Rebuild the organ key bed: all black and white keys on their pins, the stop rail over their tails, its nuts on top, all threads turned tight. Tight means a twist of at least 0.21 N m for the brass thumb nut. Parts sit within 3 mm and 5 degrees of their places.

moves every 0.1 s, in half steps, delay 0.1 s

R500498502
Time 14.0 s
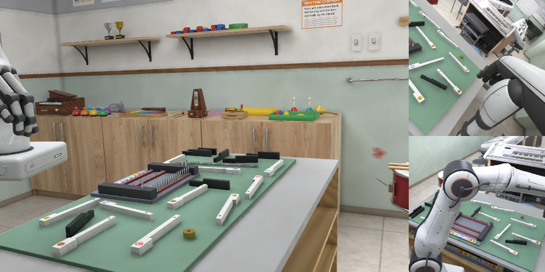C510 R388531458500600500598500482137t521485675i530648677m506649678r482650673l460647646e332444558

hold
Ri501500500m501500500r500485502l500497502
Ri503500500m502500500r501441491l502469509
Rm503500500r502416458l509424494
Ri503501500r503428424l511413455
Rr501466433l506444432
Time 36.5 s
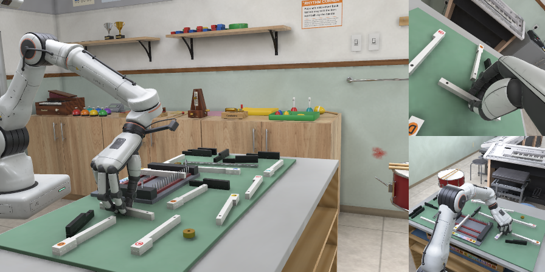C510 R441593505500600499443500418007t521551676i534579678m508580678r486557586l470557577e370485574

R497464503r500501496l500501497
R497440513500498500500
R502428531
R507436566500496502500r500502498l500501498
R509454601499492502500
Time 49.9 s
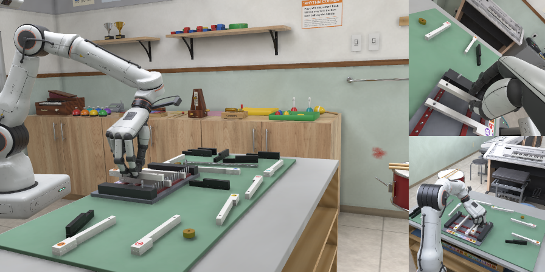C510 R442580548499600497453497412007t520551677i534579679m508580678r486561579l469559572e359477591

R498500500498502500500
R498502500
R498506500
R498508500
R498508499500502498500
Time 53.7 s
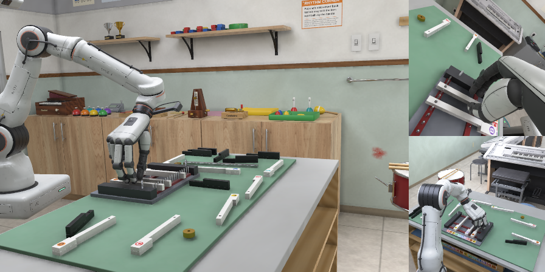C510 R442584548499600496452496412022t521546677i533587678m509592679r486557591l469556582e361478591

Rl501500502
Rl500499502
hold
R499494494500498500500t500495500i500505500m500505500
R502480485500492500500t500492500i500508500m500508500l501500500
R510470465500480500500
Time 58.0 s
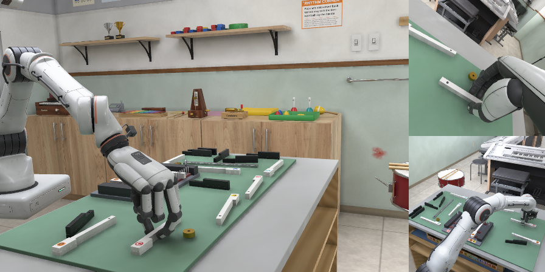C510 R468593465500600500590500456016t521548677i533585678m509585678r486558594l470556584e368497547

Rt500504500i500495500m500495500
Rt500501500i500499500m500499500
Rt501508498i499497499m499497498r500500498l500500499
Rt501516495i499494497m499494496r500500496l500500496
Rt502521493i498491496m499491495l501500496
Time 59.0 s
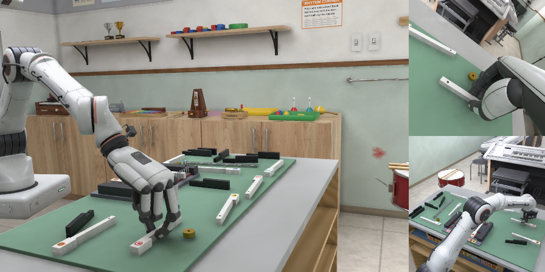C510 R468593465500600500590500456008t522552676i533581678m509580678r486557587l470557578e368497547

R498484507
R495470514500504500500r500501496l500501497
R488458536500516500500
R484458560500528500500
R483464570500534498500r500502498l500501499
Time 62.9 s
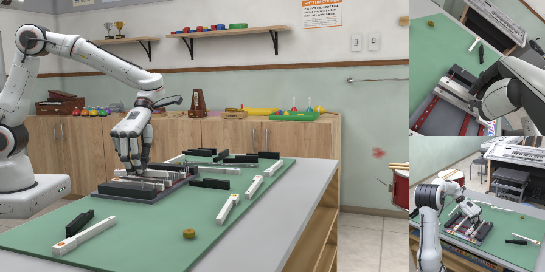C510 R445581555502600494458495410008t522552676i533580678m510580678r486560580l469559573e359476593

R498510499
R498508499500502500500
R498508499
R498510499500500500500
R498510500
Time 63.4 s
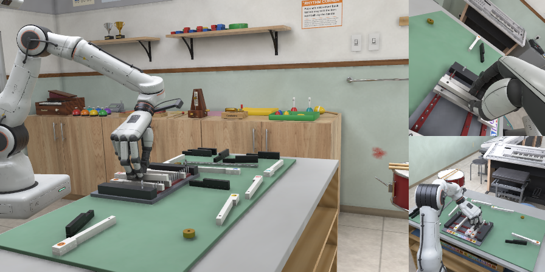C510 R445584555501600494457495410008t522552676i533580678m510580678r486560580l469559573e360477593

R498498499t501518494i498489496r499501499
R498498499
hold
hold
hold
hold
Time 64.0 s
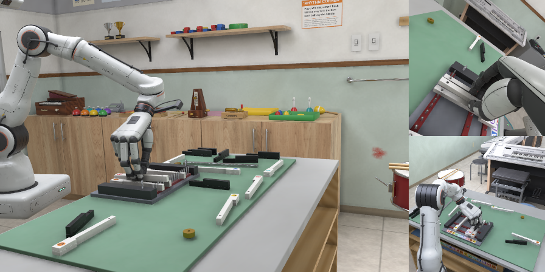C510 R445584555501600494457495410007t522552676i534580678m510581678r485561580l469559573e360477593

Rt501516495i498491497m499491496
Rt500507498i499496498m499496498
Rt500499500i500501500m500501500
hold
Rt500498500i500502500m500502500
Rt500498500i500502500m500502500
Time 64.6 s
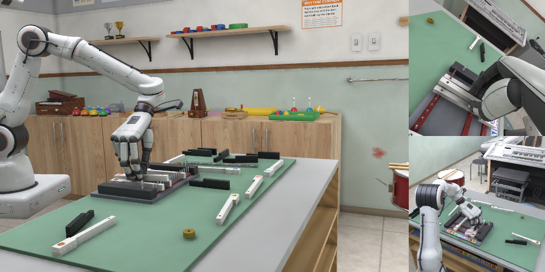C510 R445584555501600494457495410011t522550676i534582678m509582678r485561580l469559573e360477593

Rt500496500i500504500m500503500
Ri500503500
Rt500496500
Rt500499500i500501500m500502500r500497504l501498503
Rt500501500r501495505l500498504
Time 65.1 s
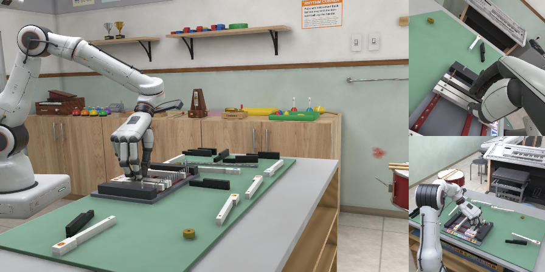C510 R445584555501600494457495410019t521546676i534586678m509585678r485561580l469559573e360477593

R498494500r501498509l500497508
R498488500r501499505l500499505
R498478499t500500501r500500504l501500505
R498472499r499500503l501500502
R498476499r499500503l501500502
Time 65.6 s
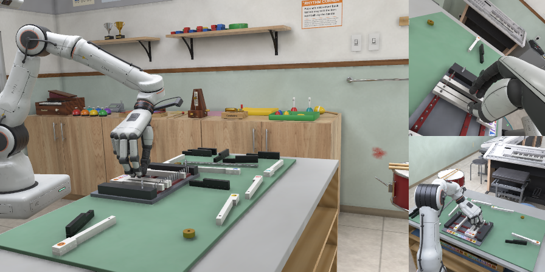C510 R445581555501600494457495410019t521547677i534586678m509587678r487557589l469557581e359477593

Rr500500503l500500502
Rr500500503l500500502
Rr500500503
Rm500499500l501499501
R503488495500496500500t500494500i500505500m500505500l501499501
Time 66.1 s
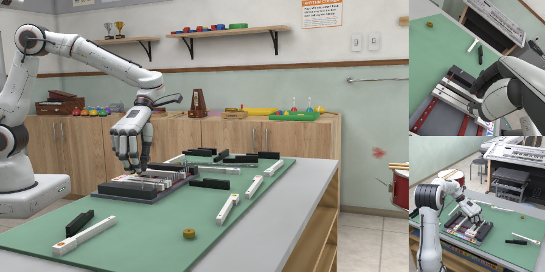C510 R445579555501600494457495410019t521547677i534586678m509587678r486557593l469556584e358476593

R512474489500490500500t500491500i500509500m500508500
R529474474502476500500
R549484459502460500500
R566494444500448500500
R575498438500442500500
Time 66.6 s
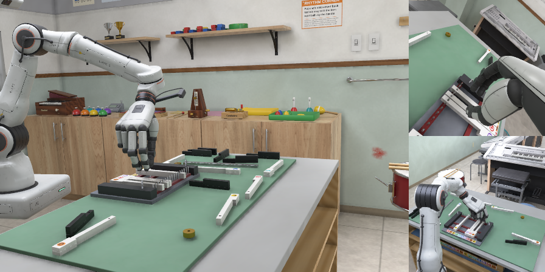C510 R453575548502600495479496402036t521538677i534595678m509595678r486557594l470556585e357476592

R578502435502438500500
R580502434501436498500
R580502434500436498500
R580502434500436498500
R576504435501440498500
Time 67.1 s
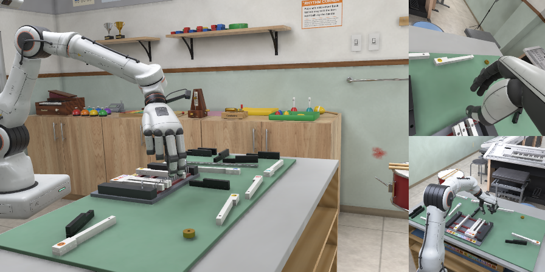C510 R475576531500600499536499407036t521538677i534595678m509595678r486557594l470556585e362478585

R572502441501444496500
R566502444499448494500
R560500450499454494500
R558500450499456496500
R556500453499456496500
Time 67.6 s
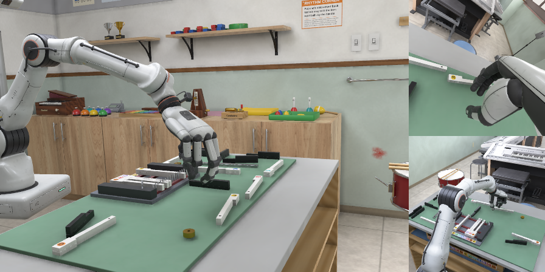C510 R494577516500600500576500435036t521538677i534595678m509595678r486557594l470556585e372486574

R556502453500456498500
R557500455500456498500
R550500461501462498500
R538500470501470496500
R520498482501484496500
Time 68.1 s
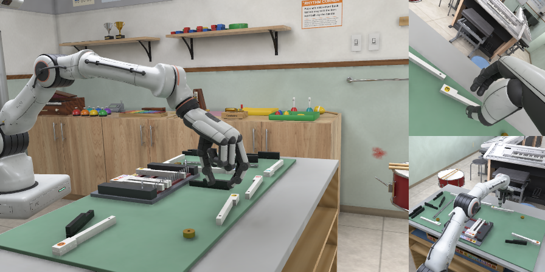C510 R508578504498600500595501469036t521538677i534595678m509595678r486557594l470556585e384502561

hold
R498498500500500498500
hold
R500502502t500506500i500496500m500496500
R500522502t500508500i500494500m500494500
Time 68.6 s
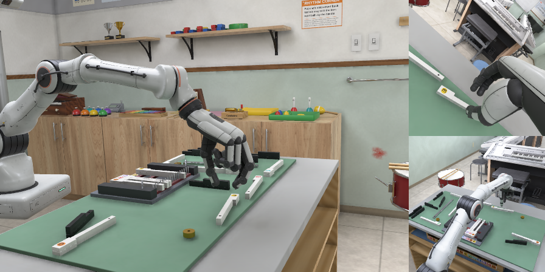C510 R510578503500600500596500473036t521538677i534595678m509595678r486557594l470556585e387506558

R499544502i500494500m500494500
R498560500t500506500i500494500m500494500
R498558500500500498500t500506500i500494500m500494500
R498546500t500506500i500494500m500494500
R498528500t500506499i500494499m500494499
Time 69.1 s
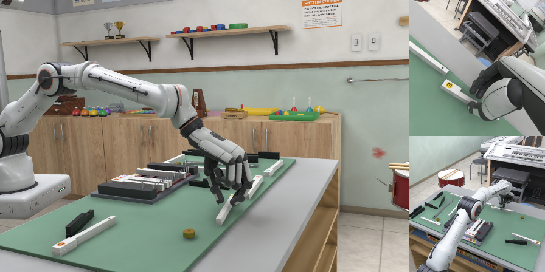C510 R510591503500600500596500473016t521549677i534586678m509585679r486557594l470556585e388508557

R498510500t500503499i500494499m500494499
Rt500500499i500494500m499499500
Rt500508498i499497499m499496498r500500499l500500499
Rt501516495i498495498m499494497r500500496l501500496
Rt502523492i498493496m499491495
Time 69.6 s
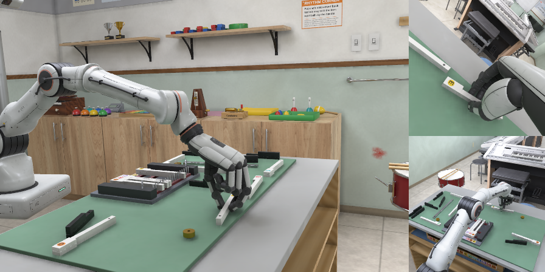C510 R510593503500600500596500473009t521551677i534581678m509581678r486557594l470556584e388509557

Rt502521493i498492497r500500496l501501496
Ri499491497r500500496l501501496
Rm500490496r500500496
Rr500501496l500501497
Rr500501496l500501497
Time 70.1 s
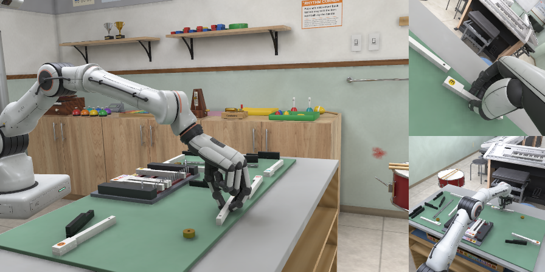C510 R510593503500600500596500473008t521553676i534581678m509581678r486556587l470557578e388509557

hold
Rr500501496l500501497
R498496500
R494484501500498500500
R489468505500494500500t502519494r499502498l500501498
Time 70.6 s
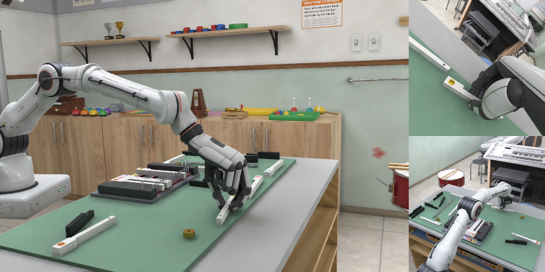C510 R510593503500600500596500474008t521553676i534581678m509582678r486558581l469558574e388509557

R467458517500484500500
R442458531500470500500
R420462543498456500500i498490496r499502499
R408468552500448500500
R399472557500444500500
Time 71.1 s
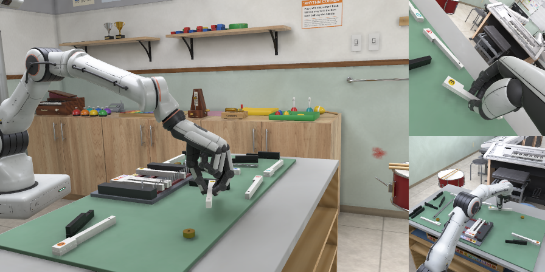C510 R496584510501600498600499500008t521553676i534581678m509582678r485560580l469559572e379497560

R395474558502442500500
R395476558502440501500
R393480560503440503500
R393482560503440503500
R393482558503440503500
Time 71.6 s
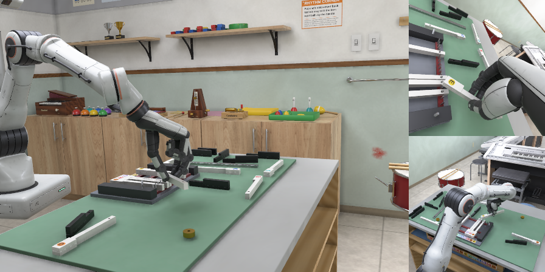C510 R469577526504600497586498551008t521553676i534581678m509582678r485561579l469559572e363484565

R391486559503440503500
R395490558503440503500
R409502550503448503500
R427512539503460505500
R456522523503476505500
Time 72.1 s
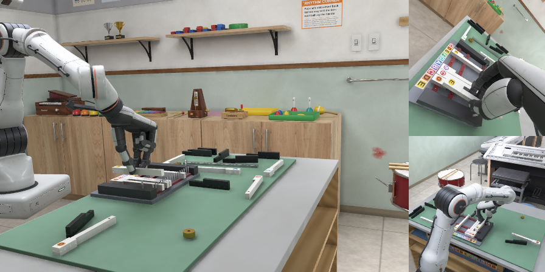C510 R443576540507600499549497587008t521553676i534581678m509582678r485561579l469559572e352477571

R480526511503488505500
R493520504
hold
hold
hold
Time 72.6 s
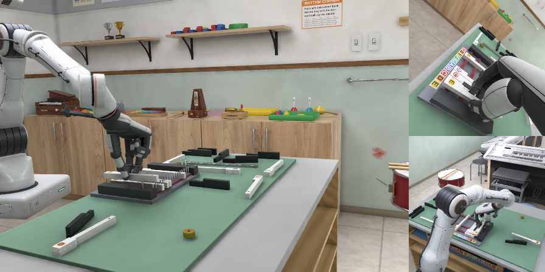C510 R439580542505600501542497591008t521553676i534581678m509582678r485561579l469559572e352477570

hold
R500502500
R500504500500502498500
R499506502
R497508503500502498500
R498510500
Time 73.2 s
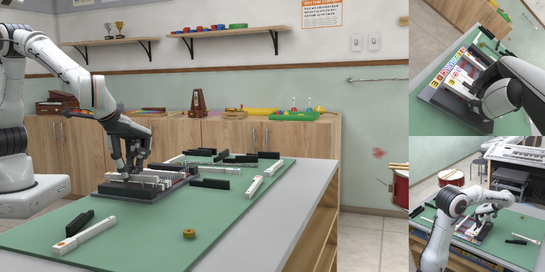C510 R439581542505600501543497590008t521553676i534581678m509582678r485561579l469559572e352477570

R498508500
R498508500
R498508500
R498508500
R498508500
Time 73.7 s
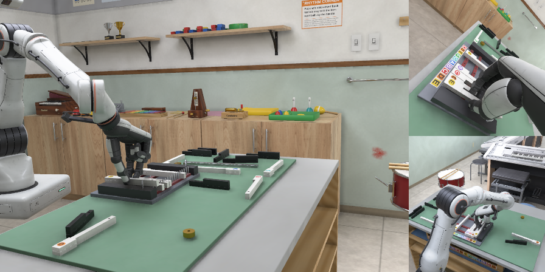C510 R439584542506600501543497590008t521553676i534581678m509582678r485561579l469559572e353478570

R498498500
hold
hold
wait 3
Rt501510497i499494498m500494497
Rt500501500i500499500m500499500
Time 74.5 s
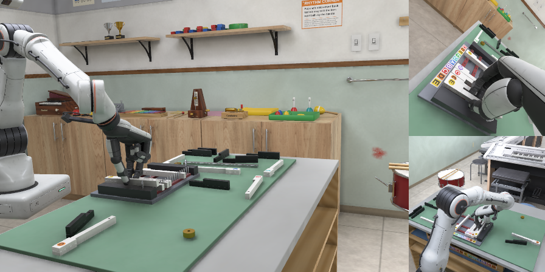C510 R439584542506600501543497590008t521553676i534581678m509582678r485561579l469559572e353478570

Rt500499500i500501500m500501500
Rt500499500i500502500m500502500
Rt500498500i500502500m500502500
Rt500498500i500503500m500503500
Rt500496500i500503500m500503500
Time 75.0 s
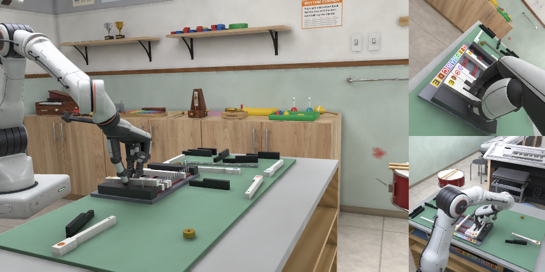C510 R439584542506600501543497590013t521550677i534584678m509584678r485561579l469559572e353478570

Rt500496500i500502500
Rt500496500i500500499
Ri500499500r501500500l499500500
R500496500
R500492502
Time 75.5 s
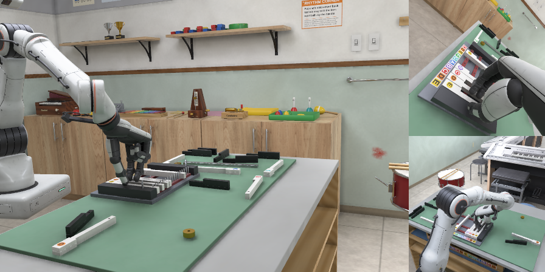C510 R439584542506600501543497590019t521546677i534586678m509587678r486561579l468559572e353478570

R499484502r500499502l500500502
R499472502t500501500i500501500r500499505l501497507
R499470502r500495507l502498505
Rr500498509l502498507
Rr499500506l501501504
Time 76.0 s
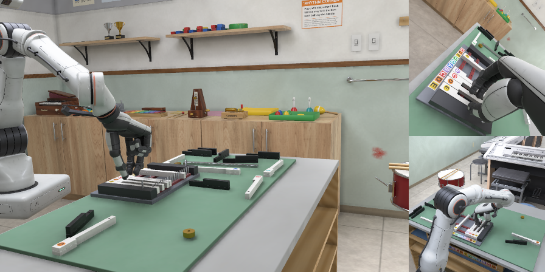C510 R439579543506600501543497590019t521546677i534586678m509587678r486557585l469557577e351477571

Ri499500500r499501505l500501504
Rr500500503l500500502
R501492504t500495500i500505500m499504499r500500503l500499502
R504478516t500491500i500509500m499508499r500499502
R511472536l501499501
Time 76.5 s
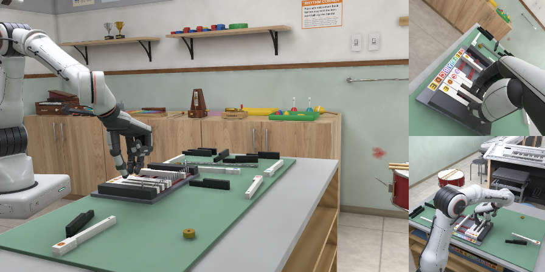C510 R439578543506600501543497590023t521544677i534589678m509589678r486558593l469557583e351477571

R524478564l501499501
R535488588500500502500
R541494603l501499501
R545496612500500500500
R545496614
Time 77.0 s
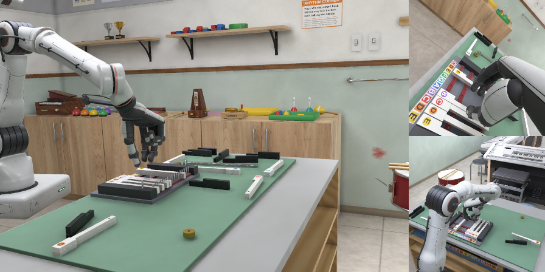C510 R448574564504600500543498590036t521538677i534595678m509595677r486557594l470555584e350475578

R543498611
R543498613502500500500
R545498612
R545500610
R545500610
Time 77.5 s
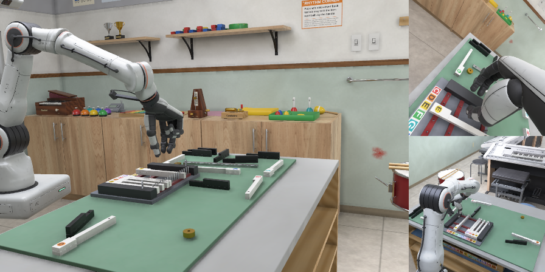C510 R460574595502600499543500590036t521538677i534595678m509595677r486557594l470555584e354475586

R545498612501500498500
R545500610
R545500610
R545500610504500499500
R545498612
